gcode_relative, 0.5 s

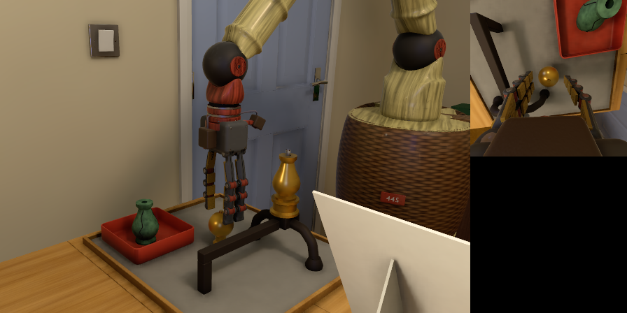R 613 -289 91, 1 0 -100, -45 -89 0, 67. Camera 1298 69 428, -86 -42 -29, -44 90 3

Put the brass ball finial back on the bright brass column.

G91 G1 X-0.3 Y0.2 Z-30.4 A0.4 B0.6 C0.0 S67.2
